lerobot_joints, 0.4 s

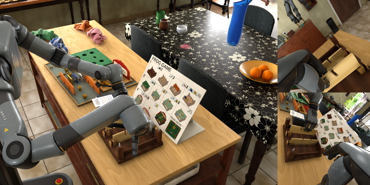R joints 14 61 6 94 91 -86 -47, 536 -427 242, -1 1 -100, 56 83 0, 96, tips 17 -13 122, 29 106 123, 6 107 125, -18 107 121. L joints 42 16 -50 87 55 -61 -23, 545 -115 110, 4 -5 -100, -19 98 -5, 1, tips 17 -37 123, 24 -55 124, 6 -54 124, -14 -43 57. Torso joints 727. Base. Camera 326 -1125 983, 23 78 -58, 96 -29 -1
{"right_j1.pos": 14.1, "right_j2.pos": 61.3, "right_j3.pos": 5.8, "right_j4.pos": 94.0, "right_j5.pos": 90.7, "right_j6.pos": -86.1, "right_j7.pos": -46.7, "right_grip.pos": 100, "right_thumb_x.pos": 16.9, "right_thumb_y.pos": -12.7, "right_thumb_z.pos": 121.9, "right_index_x.pos": 29.1, "right_index_y.pos": 106.0, "right_index_z.pos": 123.5, "right_middle_x.pos": 5.6, "right_middle_y.pos": 107.0, "right_middle_z.pos": 124.6, "right_ring_x.pos": -18.0, "right_ring_y.pos": 106.9, "right_ring_z.pos": 121.1, "left_j1.pos": 41.5, "left_j2.pos": 15.6, "left_j3.pos": -49.7, "left_j4.pos": 86.5, "left_j5.pos": 55.2, "left_j6.pos": -61.0, "left_j7.pos": -23.0, "left_grip.pos": 1, "left_thumb_x.pos": 17.2, "left_thumb_y.pos": -37.4, "left_thumb_z.pos": 122.8, "left_index_x.pos": 24.2, "left_index_y.pos": -54.7, "left_index_z.pos": 124.4, "left_middle_x.pos": 5.6, "left_middle_y.pos": -54.5, "left_middle_z.pos": 123.9, "left_ring_x.pos": -13.6, "left_ring_y.pos": -43.2, "left_ring_z.pos": 56.5, "t1.pos": 727.1, "forward.pos": 0.0, "left.pos": 0.0, "turn_left.pos": 0.0}

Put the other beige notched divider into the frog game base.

{"right_j1.pos": 14.1, "right_j2.pos": 61.3, "right_j3.pos": 5.8, "right_j4.pos": 94.0, "right_j5.pos": 90.7, "right_j6.pos": -86.1, "right_j7.pos": -46.7, "right_grip.pos": 100, "right_thumb_x.pos": 16.8, "right_thumb_y.pos": -12.7, "right_thumb_z.pos": 121.9, "right_index_x.pos": 29.1, "right_index_y.pos": 105.9, "right_index_z.pos": 123.5, "right_middle_x.pos": 5.6, "right_middle_y.pos": 107.0, "right_middle_z.pos": 124.6, "right_ring_x.pos": -18.0, "right_ring_y.pos": 106.8, "right_ring_z.pos": 121.1, "left_j1.pos": 41.8, "left_j2.pos": 15.4, "left_j3.pos": -49.8, "left_j4.pos": 85.8, "left_j5.pos": 55.2, "left_j6.pos": -60.8, "left_j7.pos": -23.3, "left_grip.pos": 0, "left_thumb_x.pos": 18.8, "left_thumb_y.pos": -54.2, "left_thumb_z.pos": 116.7, "left_index_x.pos": 23.2, "left_index_y.pos": -44.7, "left_index_z.pos": 120.4, "left_middle_x.pos": 5.6, "left_middle_y.pos": -47.4, "left_middle_z.pos": 120.1, "left_ring_x.pos": -13.5, "left_ring_y.pos": -43.3, "left_ring_z.pos": 56.5, "t1.pos": 727.1, "forward.pos": -0.1, "left.pos": 0.0, "turn_left.pos": 0.0}
